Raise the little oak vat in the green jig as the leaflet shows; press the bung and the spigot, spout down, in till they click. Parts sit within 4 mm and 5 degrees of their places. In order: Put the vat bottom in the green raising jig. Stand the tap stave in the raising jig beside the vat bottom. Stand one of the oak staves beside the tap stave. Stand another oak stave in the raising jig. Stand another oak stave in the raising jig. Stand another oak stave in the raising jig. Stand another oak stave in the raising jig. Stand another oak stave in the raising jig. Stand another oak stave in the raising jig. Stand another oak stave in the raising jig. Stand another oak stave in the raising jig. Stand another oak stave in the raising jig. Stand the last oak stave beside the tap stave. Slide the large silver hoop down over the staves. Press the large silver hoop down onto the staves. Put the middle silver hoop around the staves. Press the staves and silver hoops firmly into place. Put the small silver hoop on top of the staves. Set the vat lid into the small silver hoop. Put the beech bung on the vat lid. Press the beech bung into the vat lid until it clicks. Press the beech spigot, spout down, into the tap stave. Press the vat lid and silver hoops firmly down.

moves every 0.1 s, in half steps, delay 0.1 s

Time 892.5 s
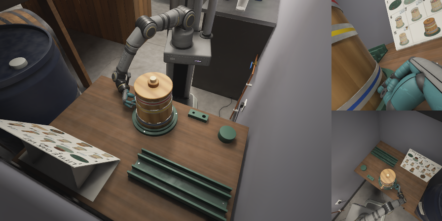C551 R467682408586531459457500410000t518537567i515540604m505537562e480608473

R507492497
R507490495
R507488495i500501500
R509488495
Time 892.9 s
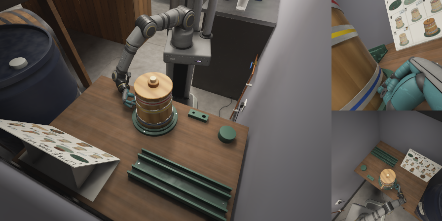C551 R467681408586531459456501410000t518537567i515540604m505537562e480607473

R509488497
R509486497i500501500
hold
hold
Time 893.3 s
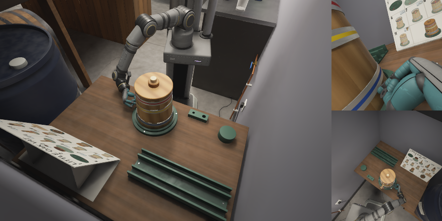C551 R467680408586531459456501410000t518537567i515539604m505537562e480605473

hold
R507490497
R507488495i500502501
R507486495
R507486495i500503501
Ri500501500
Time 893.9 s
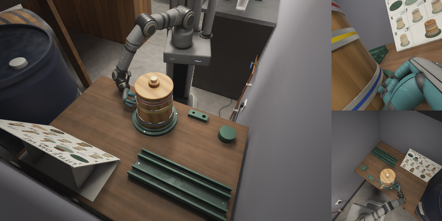C551 R467679408586531459456501410000t518537567i514541605m505537562e480605473

hold
hold
Ri500502501
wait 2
R505494497i500501500
R505496497
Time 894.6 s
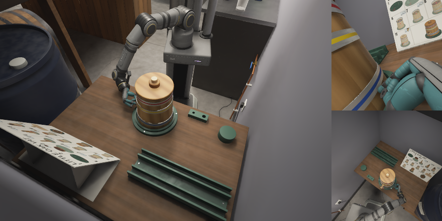C551 R468679408586532459456501410000t518537567i514541605m505537562e481604473

R505498497
R504500499
R502500498
R502502498
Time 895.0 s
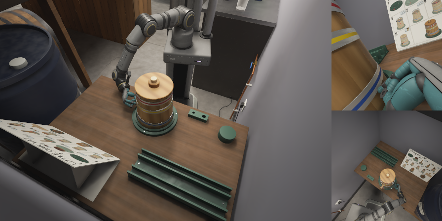C551 R468680408586531459456501410000t518537567i514540605m505537562e480605473

R498502502
R493502503
R489502506
R482498509
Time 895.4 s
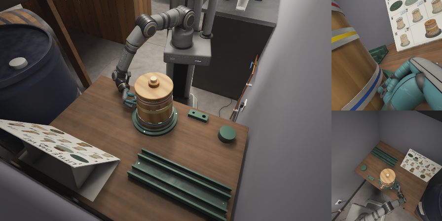C551 R467680408586531459457500410000t518537567i515539604m505537562e480606473

R471482514i500502501
R463464518
R456452519i500501500
R460452520
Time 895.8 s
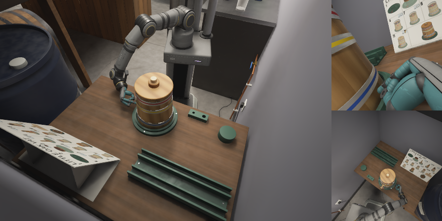C551 R463678410586531459457500410000t518537567i515540605m505537562e479606474

R471464514
Ri500499500
Ri500498500
Ri500499500
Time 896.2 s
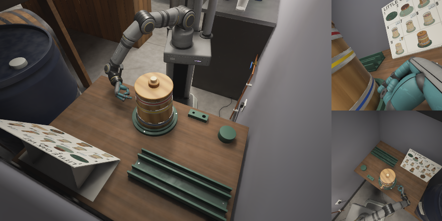C551 R458672413586531459457500410000t518537567i515540604m505537562e478603476

Ri500501500
hold
R510500512500510500500
R531502533500526500500i500501501
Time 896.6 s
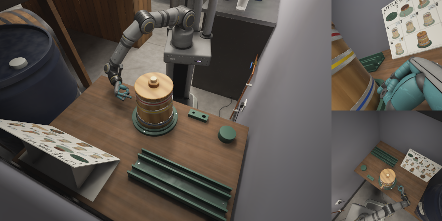C551 R458671413586531459456500410000t518537567i515538604m505537562e478603476

R556504557500546500500
R577506573500560500500
R596510570500568500500
R613518552500570500500i499501500
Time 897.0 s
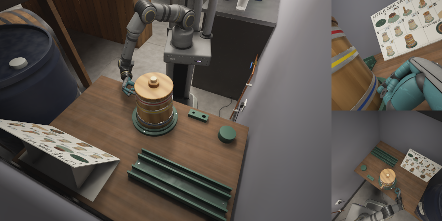C551 R466672421572530437434500425000t518537567i515539604m505537562e480591479

R616522533502568498500
R608524519502560498500
R581520513502546498500
R547512508502526500500
